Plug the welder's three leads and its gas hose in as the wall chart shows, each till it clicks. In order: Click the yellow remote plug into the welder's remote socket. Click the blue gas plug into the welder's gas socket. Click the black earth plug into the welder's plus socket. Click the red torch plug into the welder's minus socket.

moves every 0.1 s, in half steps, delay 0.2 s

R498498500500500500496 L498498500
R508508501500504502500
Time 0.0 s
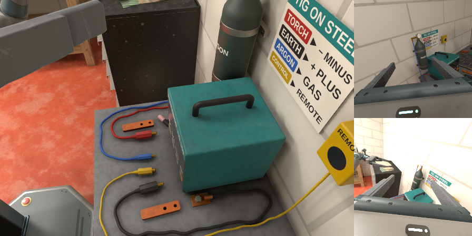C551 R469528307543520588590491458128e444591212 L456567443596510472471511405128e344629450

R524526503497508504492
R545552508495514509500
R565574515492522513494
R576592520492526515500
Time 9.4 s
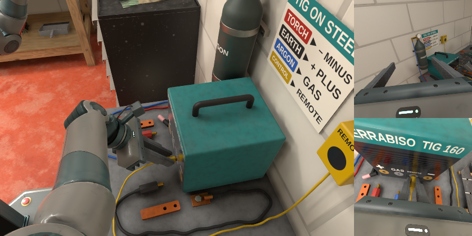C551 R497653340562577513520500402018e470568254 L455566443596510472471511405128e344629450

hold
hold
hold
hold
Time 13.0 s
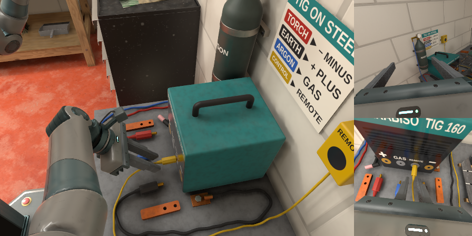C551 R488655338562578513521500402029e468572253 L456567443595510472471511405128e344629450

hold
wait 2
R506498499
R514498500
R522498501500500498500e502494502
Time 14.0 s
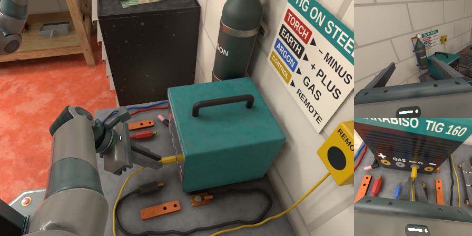C551 R490656338562577513521500402013e469571254 L455566443596510472471511405128e344629450

hold
R538500499
R538500501501502492500
hold
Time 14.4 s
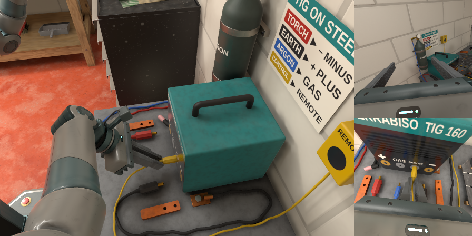C551 R490655338561578513521500402012e469570253 L454566443596510472471511405128e344629450

hold
hold
R526500499503502496500
R514500498500502498516
R504500499
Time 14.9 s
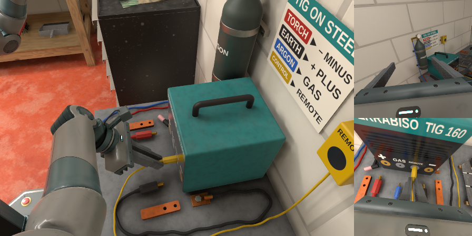C551 R490655338562578513521499402012e469571254 L455566443596510472471511405128e344629450

R494500497500500498500
R478498497
R482492496
R506492499
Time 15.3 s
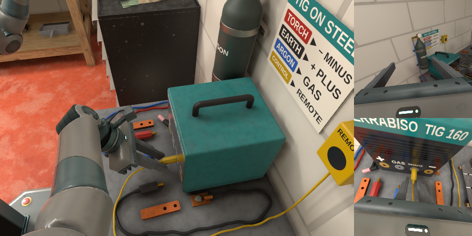C551 R492656339562578512520499402028e469571254 L457567443595510472471510405128e344629450

R532490504e505482505
R549490509
R549488509
R534490504
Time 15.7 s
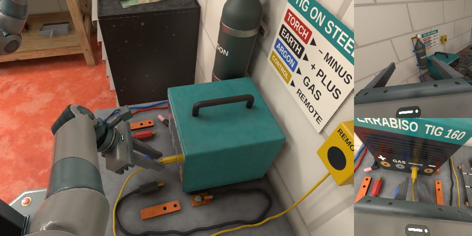C551 R493655339562577513521500402028e469569254 L455566443596510472471511405128e344629450

hold
R502496498
R498496498500500500472
hold
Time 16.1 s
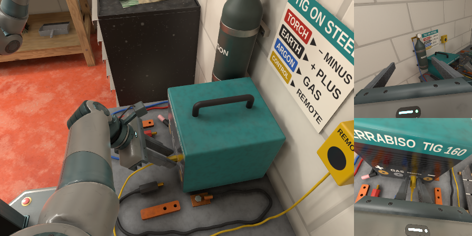C551 R498653340562578513521499402028e470568254 L456567443595510472471511405128e344629450

R498498500
hold
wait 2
R496498497
R494498497
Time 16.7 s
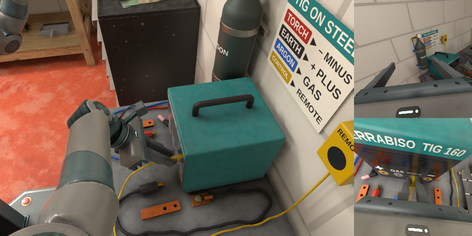C551 R498653340562578512521499402018e470568254 L456567443595510472471511405128e344629450

R492498497
hold
hold
R492498497500500500518
R494498497
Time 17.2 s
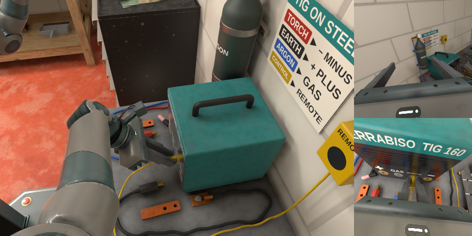C551 R498653340562577512521499402018e470568254 L456567443595510472471511405128e344629450

R494494497
R498488498
R490472497
R474454497500500500496e506472501
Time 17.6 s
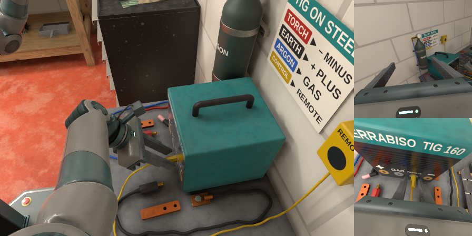C551 R497653340562577512521499402036e470568254 L455567443596510472471511405128e344629450

R443450506500502498500e508478517
R411456516501506494493e504502545
R387478529503510492500e499534570
R382498535503512492500e493552586
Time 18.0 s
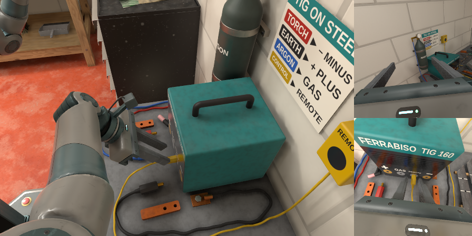C551 R492646340562577512520499402036e470565254 L456567443595510472471511405128e344629450

R401522531
R426536522
R454536512e489534541
R473528505e494514529
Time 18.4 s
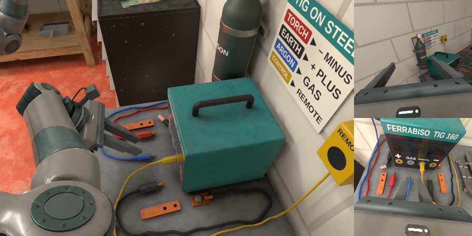C551 R473648347566575510515500401029e469574269 L456567443596510472471510405128e344629450

Re499498520
R494506499
R496500499500500500500
hold
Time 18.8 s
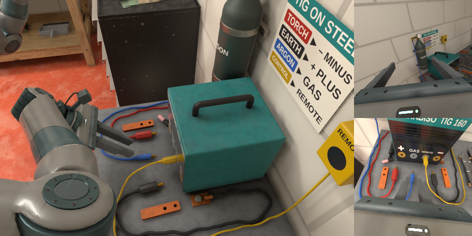C551 R469651347566574510514500401029e468576272 L456567443595510472471511405128e344629450

hold
hold
R510510499
R524524501
R538538503
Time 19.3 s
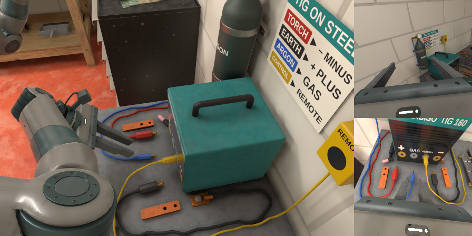C551 R469651347566574509514500401029e468576273 L456567443595510472471511405128e344629450

R544544504
R538546503
R528544502
R516536500
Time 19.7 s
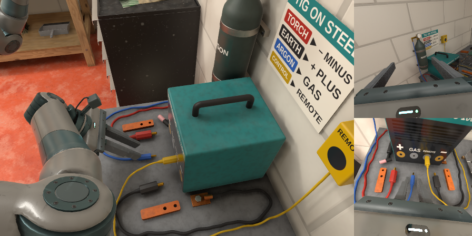C551 R475657348566574509514500401029e468578272 L456567443595510472471511405128e344629450

R508524499
R504512499
hold
hold
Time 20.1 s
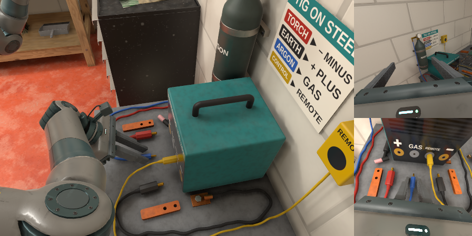C551 R479664349566574509514500401029e466581271 L456567443595510472471511405128e344629450

R498498498500500500471
hold
R498498498
hold
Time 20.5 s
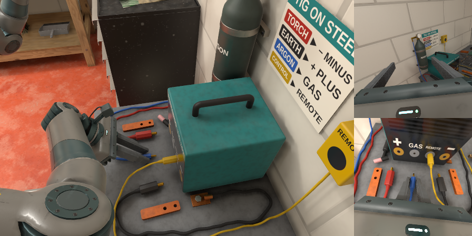C551 R479665349566574509514500401017e466581271 L456567443595510472471511405128e344629450

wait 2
R500482498e506484503
R504464499e510472501
R512446502500498500500e514458498
R522440505500496500500e515454492
R531450508500492500500e513456490
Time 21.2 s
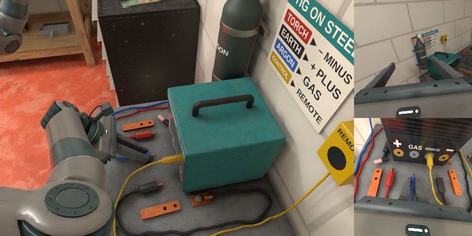C551 R479662349566574509514500401016e467579271 L456567443595510472471511405128e344629450

R533466510500492500500e511464489
R529480508500492500500e507476491
R519488507502494500500e503488494
Re503490496
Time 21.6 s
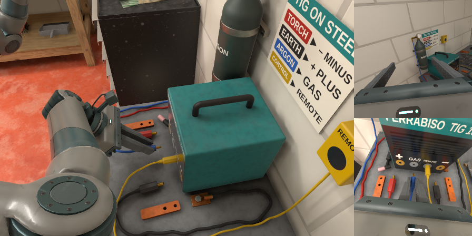C551 R485654351566575512518499402016e470571269 L456567443595510472471511405128e344629450

hold
R500498498
hold
hold
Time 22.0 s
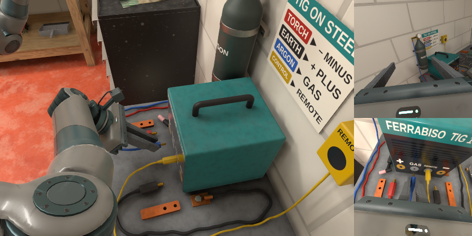C551 R487653351565575514520500402016e470570269 L456567443595510472471511405128e344629450

hold
R512498500
R524498503500500498500
R532498504
R532498504
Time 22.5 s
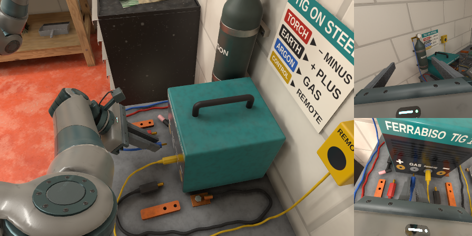C551 R488653352565575514520500402016e470570269 L456567443595510472471511405128e344629450

R530498504
R528498502
R530498502500500498500
R534498501501500496500
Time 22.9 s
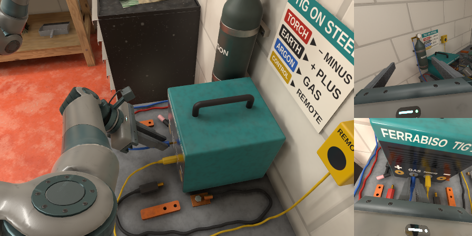C551 R493653353565574514520500402016e470569269 L456567443595510472471511405128e344629450

R534498501501500494500e501494504
R538498501
R533498498
hold
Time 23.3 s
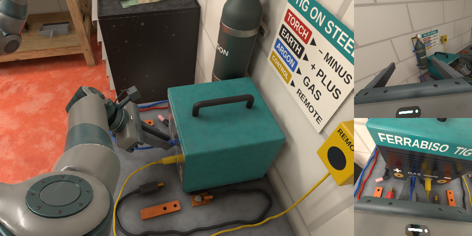C551 R496653353565575514521500402016e470569268 L455566443596510472471511405128e344629450

R533498498
hold
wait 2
R518498498501502494500
R506498497501500496500
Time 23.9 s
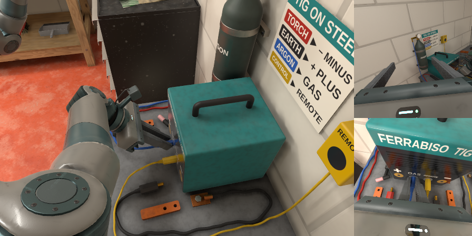C551 R496653353564575514521500402016e471568268 L455566443596510472471511405128e344629450

R499498496
R493498495500500498500
hold
R493498495500500500500
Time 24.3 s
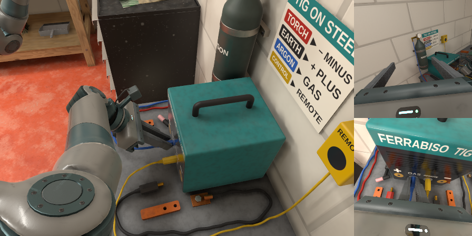C551 R496653353565575514521500402016e471568268 L456567443595510472471511405128e344629450

hold
hold
hold
hold
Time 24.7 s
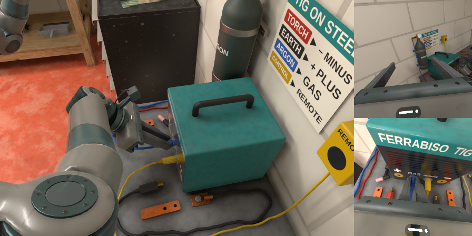C551 R496653353565575514521500402016e471568268 L456567443595510472471511405128e344629450

R496498497500500500518
R500496498
R502492498
R502488498
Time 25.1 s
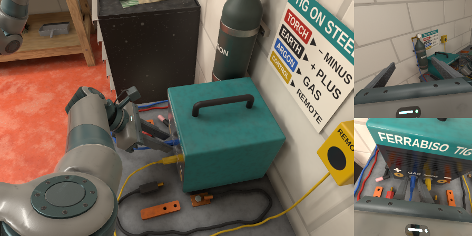C551 R495653353565575514522500402034e470568268 L456567443595510472471511405128e344629450

R492474497
R479458489e507470495
R460450464500498502500
R444456436499494504503
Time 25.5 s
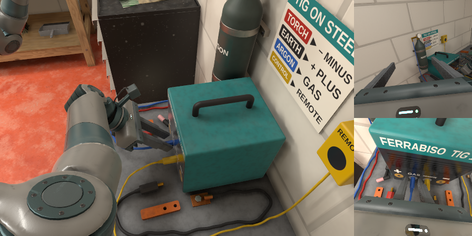C551 R495651353565575514521500402034e471567268 L456567443595510472471511405128e344629450

R436474407497490508500
R436490391497490508500e493482398
R438506387497490510500e488486395
R440516393497490508500e483494401
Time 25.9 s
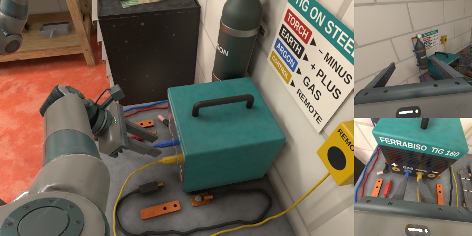C551 R487644342562576516525500403037e471562259 L456567443595510472471511405128e344629450

R451528415e483508419
R464536437499496504500
R477536461
R487526476
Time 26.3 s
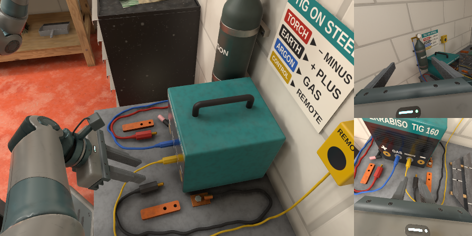C551 R477647326559579518530500405037e469561242 L456567443595510472471511405128e344629450

R494514487
hold
hold
hold
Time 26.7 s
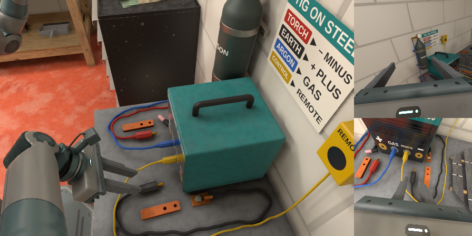C551 R475652322558579519531500405037e467564237 L456567443595510472471511405128e344629450

R508510501
R520524505500502500500
R531538508e500516514
R537546511e500518516
R533546508e498520514
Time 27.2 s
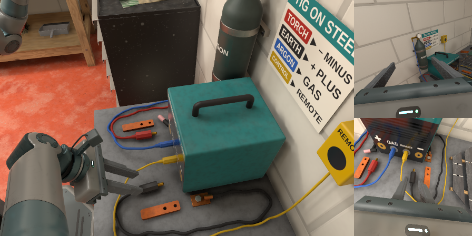C551 R477653322558580518530500405037e467566238 L456567443595510472471511405128e344629450

R524544505e496524512
R514534502e497520510
R508524501
hold
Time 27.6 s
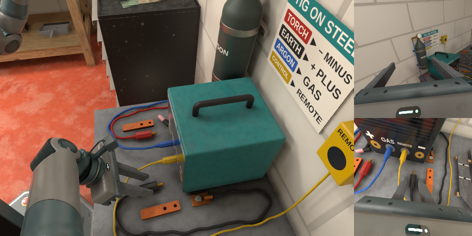C551 R483661324558580518530500404037e466569240 L456567443595510472471511405128e344629450

hold
R498500498
R498500498500502500463
hold
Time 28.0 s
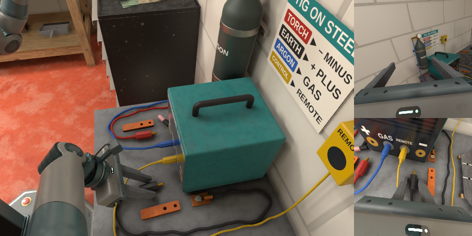C551 R484665324558580518530500405037e466571241 L456567443595510472471511405128e344629450

hold
hold
hold
hold
